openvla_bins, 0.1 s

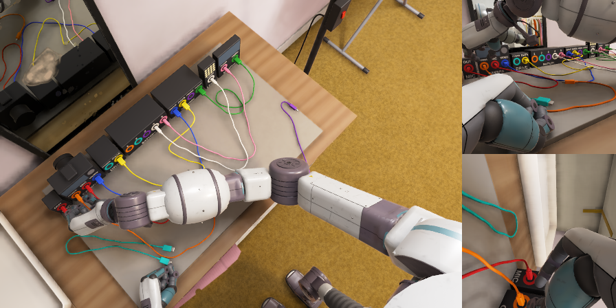R -455 153 1002, -57 -36 74, -73 64 -24, 9, tips 22 37 153, 24 79 155, 9 55 84. L -188 372 1037, 29 -21 93, 53 85 3, 0, tips 46 -80 125, 28 -56 79, 7 -50 80. Base. Camera 1095, 0 -31 -95

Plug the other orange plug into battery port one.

141 132 116 133 121 125 22 128 128 128 128 128 128 128 128 128 128 128 128 128 128 128 0 128 128 128 128 128 128 128 128 128 128 128 128
